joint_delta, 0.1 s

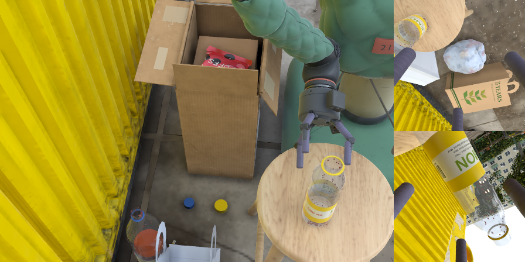R joints 33 46 61 97 -29 -100 -32, 434 -184 561, 98 0 -21, 0 100 0, 102. L joints -25 48 8 82 -23 53 41, 553 -55 730, 0 0 -100, 0 100 0, 102. Torso joints 13. Camera 947 -302 1443, -53 -12 -84, -13 99 -6

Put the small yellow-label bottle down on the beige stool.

R510499507504488492491500
